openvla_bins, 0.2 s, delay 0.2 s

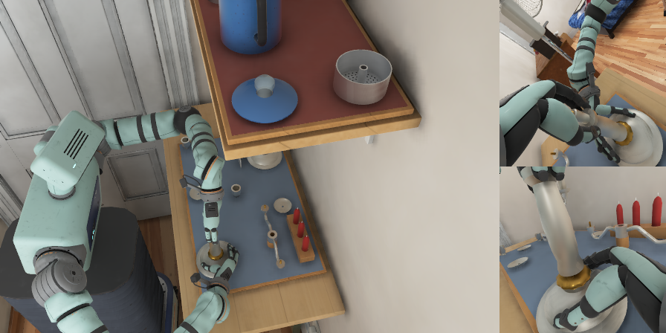R -100 276 1371, -44 -25 86, 83 -49 28, 81, tips 13 -7 103, 20 89 104, 5 90 105. L -107 190 1266, 2 63 78, -10 -77 63, 26, tips 14 -20 104, 20 -58 105, 5 -59 105. Base. Camera 1273, -3 -63 -78

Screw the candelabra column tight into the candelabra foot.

128 128 128 128 128 128 254 128 128 128 128 128 128 128 128 128 128 128 127 130 169 179 76 129 134 129 128 125 128 128 125 129 128 128 128
